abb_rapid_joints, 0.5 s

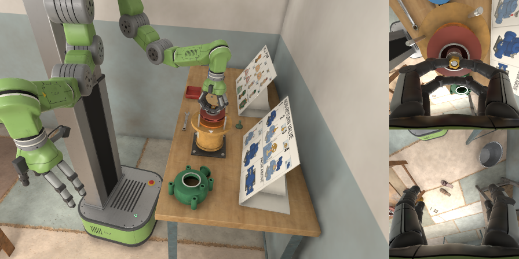R joints 73 -17 86 48 109 160 46, 204 -590 304, 0 0 -100, 99 -17 0, 126, tips 18 -74 147, 18 74 147, -18 74 147, -18 -74 147. L joints -23 6 43 62 128 143 -46, 507 -5 213, -1 -7 -100, 97 -25 0, 15, tips 18 15 131, 18 -16 131, -18 -5 127, -18 6 127. Torso joints 831. Base. Camera 619 -922 836, -15 77 -62, 97 23 5
T_ROB_R: MoveAbsJ [72.7,-16.7,86.0,47.7,109.3,160.2,46.4], vmax, fine, tool0;
T_ROB_R: g_MoveTo 126.1;
T_ROB_R: Set_thumb [18.4,-73.9,146.7];
T_ROB_R: Set_index [18.4,73.7,146.7];
T_ROB_R: Set_middle [-18.4,73.7,146.7];
T_ROB_R: Set_ring [-18.4,-73.7,146.7];
T_ROB_L: MoveAbsJ [-23.2,5.9,43.3,62.2,128.2,142.8,-45.9], vmax, fine, tool0;
T_ROB_L: g_MoveTo 15.2;
T_ROB_L: Set_thumb [17.9,15.3,131.0];
T_ROB_L: Set_index [18.4,-15.9,130.8];
T_ROB_L: Set_middle [-18.4,-4.8,127.1];
T_ROB_L: Set_ring [-18.4,6.2,127.5];
Set_torso [830.7];
Set_base [0.0,0.0,0.0];

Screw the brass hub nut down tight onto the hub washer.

T_ROB_R: MoveAbsJ [72.7,-16.8,86.1,47.7,109.2,160.2,46.4], vmax, fine, tool0;
T_ROB_R: Set_index [18.4,73.6,146.7];
T_ROB_R: Set_middle [-18.4,73.6,146.7];
T_ROB_R: Set_ring [-18.4,-73.6,146.7];
T_ROB_L: MoveAbsJ [-23.0,0.0,58.4,48.2,127.5,141.4,-112.0], vmax, fine, tool0;
T_ROB_L: g_MoveTo 0.5;
T_ROB_L: Set_thumb [18.1,4.3,124.8];
T_ROB_L: Set_index [18.4,0.3,122.3];
T_ROB_L: Set_middle [-18.4,2.7,122.5];
T_ROB_L: Set_ring [-18.4,-1.5,122.8];
Set_base [0.0,0.1,0.0];
